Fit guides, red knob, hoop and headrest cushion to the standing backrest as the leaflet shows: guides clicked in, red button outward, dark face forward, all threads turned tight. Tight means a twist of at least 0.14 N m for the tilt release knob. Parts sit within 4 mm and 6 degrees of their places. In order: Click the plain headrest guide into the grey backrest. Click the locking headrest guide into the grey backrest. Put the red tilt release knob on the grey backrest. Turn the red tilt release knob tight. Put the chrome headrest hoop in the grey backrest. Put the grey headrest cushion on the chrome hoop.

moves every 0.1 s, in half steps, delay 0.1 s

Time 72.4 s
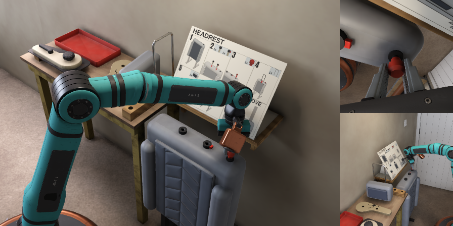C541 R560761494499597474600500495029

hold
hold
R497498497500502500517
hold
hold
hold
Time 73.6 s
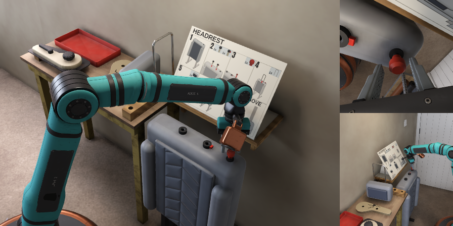C541 R560758495499597475600500498046

R463406565511444504500
R451408575511440504500
R442414580512440503500
R437420583512440503500
R433422583511442500500
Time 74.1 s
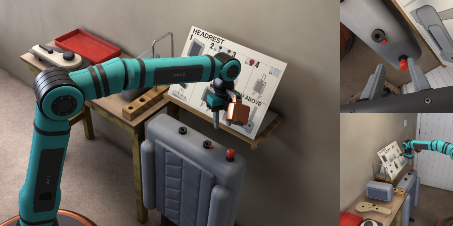C541 R551739510505599484591502541040

R430424584509442499500
R429426582510440497500
R429426582508440497500
R428424579509438495500
R427424581507438492500
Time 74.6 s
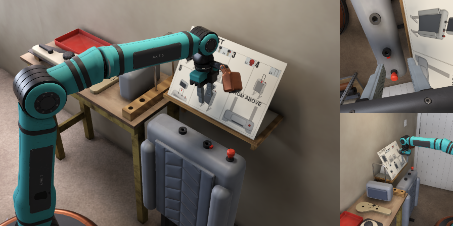C541 R536722529511599494563497578040

R428424579507438492500
R427426581506438490500
R428430583506438490500
R427432587505438487500
R430438590503438486500
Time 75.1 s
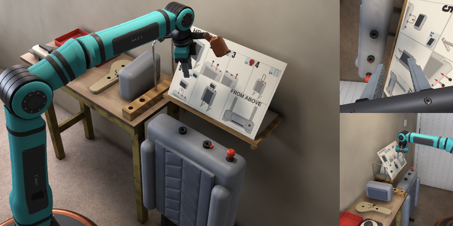C541 R520706548519598506518491598040

R430444595503440486500
R430450599501442486500
R433456603502444484500
R434462607500444483500
R437468609501444481500
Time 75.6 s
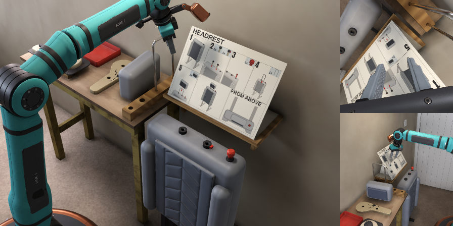C541 R504694570525595516471492595040

R442482615499442480500
R449494613498444478500
R463514604497448480500
R479526586498454482500
R493532555499468487500
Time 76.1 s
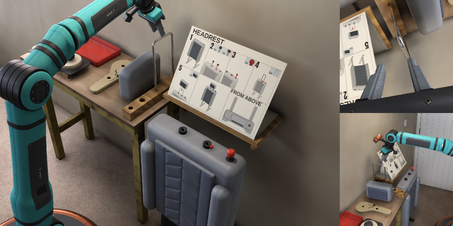C541 R493693595531591526433502574040

R503528531499480491500
R504516510
hold
hold
hold
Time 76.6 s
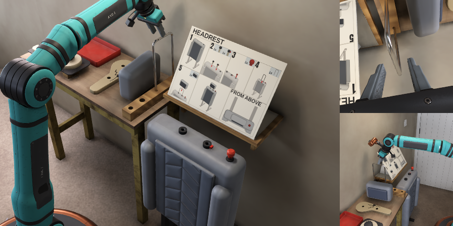C541 R493698601533590529424507565040

hold
hold
hold
R500498494
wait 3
R507508503503498499500
R514522508
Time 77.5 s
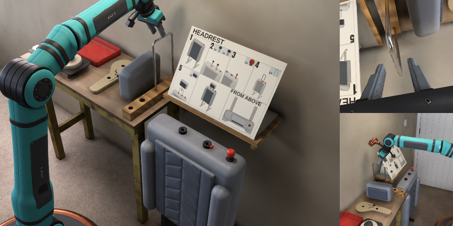C541 R493698601533590529424506565040

R519536512
R516540513502500501500
R513532510
R509522506
hold
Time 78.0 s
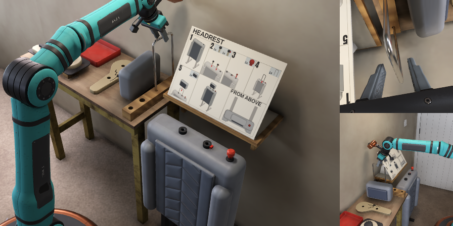C541 R497705603532590530424506565040

hold
hold
R499496497500500500460
hold
hold
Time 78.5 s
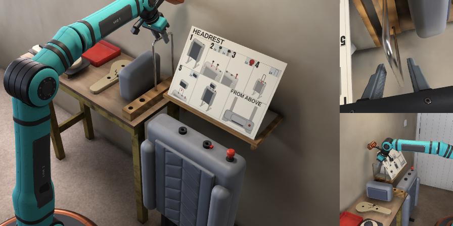C541 R497706604532590530424505565028

hold
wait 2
R501498496
hold
hold
R499498497
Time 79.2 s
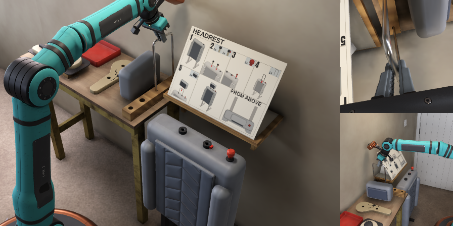C541 R497706604532590531424505565010

hold
hold
R499480497
R498460499
R496428499
R493406495
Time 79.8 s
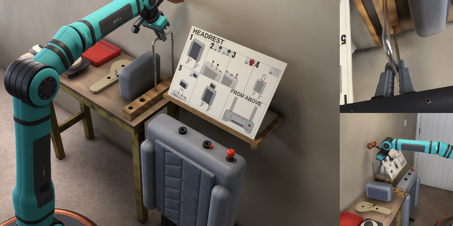C541 R497705604532590530424505565010

R493396476499488502500
R493398452493476506500
R497408421492462510500
R501418399489452513500
R508434383490444513500
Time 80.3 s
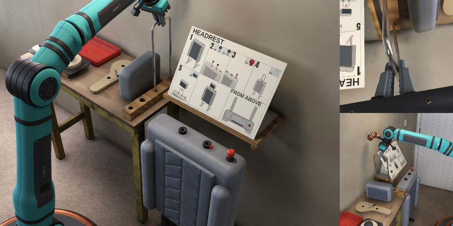C541 R496684598525592530416505555010

R518448374492440514500
R530466370495440513500
R539478369498440510500
R548492373499440508500
R555502373502442507500
